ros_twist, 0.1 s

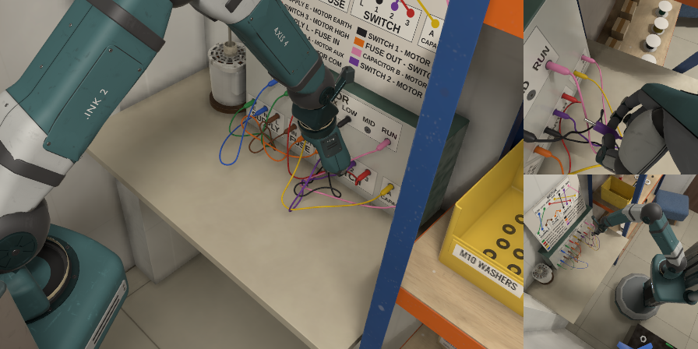R 562 -291 984, 62 29 -73, -44 -63 -63, 0, tips 17 36 105, 20 56 108, 6 45 62. Base. Camera -256 -394 1717, 69 19 -70, 28 -96 1

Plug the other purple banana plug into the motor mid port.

twist: {linear: {x: 0.098, y: -0.052, z: -0.016}, angular: {x: 0.09, y: 0.12, z: 0.00}}
gripper: {position: 0.000}
thumb: {thumb_x: 0.002, thumb_y: 0.029, thumb_z: -0.006}
index: {index_x: 0.002, index_y: -0.010, index_z: 0.000}
middle: {middle_x: 0.000, middle_y: 0.000, middle_z: 0.011}
cmd_vel: {linear: {x: 0.000, y: 0.000}, angular: {z: 0.00}}
